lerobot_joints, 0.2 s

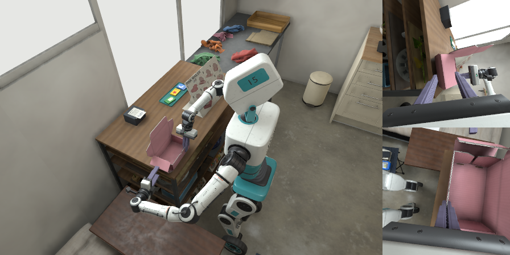R joints 84 15 -94 94 -94 72 -10, 432 48 900, 1 24 -97, 100 -3 0, 3. L joints 35 59 -42 62 146 -82 -16, 492 296 932, 17 -95 -25, -1 -26 97, 56. Torso joints 387. Base. Camera -132 949 2232, 34 -60 -73, -89 -45 -4
{"right_j1.pos": 84.0, "right_j2.pos": 15.2, "right_j3.pos": -93.7, "right_j4.pos": 93.7, "right_j5.pos": -94.0, "right_j6.pos": 71.6, "right_j7.pos": -9.7, "right_grip.pos": 2, "left_j1.pos": 34.7, "left_j2.pos": 58.5, "left_j3.pos": -42.4, "left_j4.pos": 62.3, "left_j5.pos": 145.6, "left_j6.pos": -81.5, "left_j7.pos": -15.9, "left_grip.pos": 44, "t1.pos": 386.9, "forward.pos": 0.0, "left.pos": 0.0, "turn_left.pos": 0.0}

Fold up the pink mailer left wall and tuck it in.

{"right_j1.pos": 84.0, "right_j2.pos": 15.1, "right_j3.pos": -93.7, "right_j4.pos": 93.6, "right_j5.pos": -94.0, "right_j6.pos": 71.6, "right_j7.pos": -9.8, "right_grip.pos": 0, "left_j1.pos": 34.7, "left_j2.pos": 58.7, "left_j3.pos": -42.6, "left_j4.pos": 64.1, "left_j5.pos": 144.7, "left_j6.pos": -79.8, "left_j7.pos": -15.2, "left_grip.pos": 44, "t1.pos": 386.9, "forward.pos": 0.0, "left.pos": 0.0, "turn_left.pos": 0.0}
